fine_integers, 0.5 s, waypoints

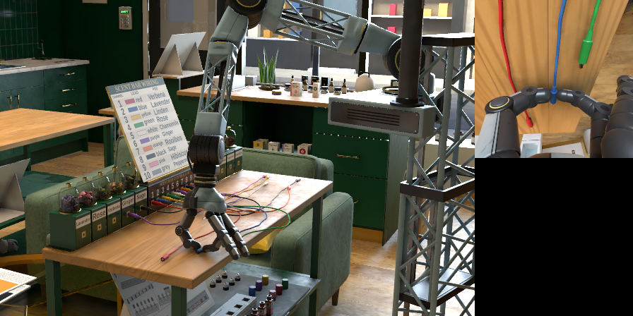R 312 601 883, -10 17 -98, -96 -27 5, 6, tips 0 -16 156, 30 117 163, 0 14 159, -30 118 163. Base. Camera -1015 1937 1569, 65 -73 -22, -74 -67 2
31208,60084,88255,-24283,18507,2842,618,0,-1560,15557,3034,11695,16333,0,1387,15884,-3034,11792,16290,0,0,0

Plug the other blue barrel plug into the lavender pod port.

31131,59947,90047,-24319,18555,3003,0,0,-1395,15641,3034,11707,16312,0,1020,15794,-3034,11630,16323,-6,0,0
